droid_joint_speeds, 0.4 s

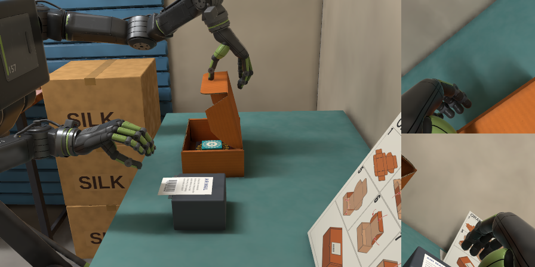R joints 29 61 -75 135 -47 -72 97, 443 -195 926, 77 1 -63, 63 2 77, 35, tips 15 22 125, 21 72 125, 4 72 125, -12 72 122, -28 75 109. L joints 78 16 -53 65 50 -98 38, 611 117 1006, -30 -2 -95, -95 -4 30, 67, tips 15 -6 124, 21 -88 125, 4 -87 126, -13 -88 122, -27 -87 110. Torso joints 412. Base. Camera 667 -978 1297, -11 92 -38, 99 10 -5

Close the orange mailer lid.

[0.00, 0.00, 0.00, -0.01, 0.00, 0.00, 0.00, 0.63, 0.000, 0.000, 0.000, 0.000, 0.000, 0.000, 0.000, 0.000, 0.000, 0.000, 0.000, 0.000, 0.000, 0.000, 0.000, -0.51, 0.44, -0.09, 1.28, -0.27, 0.02, 0.66, 0.31, 0.000, 0.000, 0.000, 0.000, 0.000, 0.000, 0.000, 0.000, 0.000, 0.000, 0.000, 0.000, 0.000, 0.000, 0.000, 0.002, 0.000, 0.000, 0.000]
